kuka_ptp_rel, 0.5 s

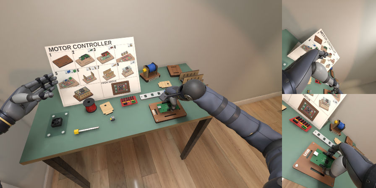R joints 26 48 -30 120 32 -81 40, 515 -257 46, 1 -2 -100, 100 3 1, 46, tips 15 16 124, 24 76 125, 7 76 125, -10 43 56, -22 42 51. L joints 8 19 15 121 78 -56 61, 520 194 262, 22 -97 13, -97 -21 11, 96, tips 15 12 123, 21 -106 124, 4 -106 125, -13 -107 122, -28 -104 102. Torso joints 645. Base. Head -14 46. Camera 129 -19 559, 68 -16 -71, -23 -97 0

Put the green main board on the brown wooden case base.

R: PTP_REL {A1 -1.06, A2 -0.14, A3 0.10, A4 -0.69, A5 0.31, A6 1.28, A7 0.08}
R: GRIP(31.1)
